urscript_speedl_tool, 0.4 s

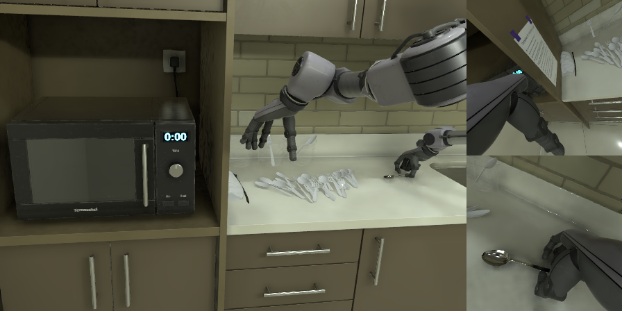R 689 574 1622, -27 96 -8, -25 2 97, 12, tips 16 27 108, 23 66 110, 5 44 74, -11 40 66, -27 38 59. L 111 302 1009, 0 100 0, 64 0 -77, 96, tips 15 12 123, 26 -105 124, 5 -106 125, -16 -106 122, -40 -102 103. Base. Camera 574, 1 30 95, 100 -4 0

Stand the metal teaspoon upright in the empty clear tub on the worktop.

speedl(in_tool([-0.013, 0.005, -0.002, -0.01, -0.01, 0.00]), a=5) # right
rq_move(222) # right
set_thumb([0.000, 0.000, 0.000]) # right
set_index([0.000, 0.000, 0.000]) # right
set_middle([0.000, 0.000, 0.000]) # right
set_ring([0.000, 0.000, 0.000]) # right
set_little([0.000, 0.000, 0.000]) # right
speedl(in_tool([0.000, 0.000, 0.000, 0.00, 0.00, 0.00]), a=5) # left
rq_move(0) # left
set_thumb([0.000, 0.000, 0.000]) # left
set_index([0.000, 0.000, 0.000]) # left
set_middle([0.000, 0.000, 0.000]) # left
set_ring([0.000, 0.000, 0.000]) # left
set_little([0.000, 0.000, 0.000]) # left
set_base([0.000, 0.000, 0.000])
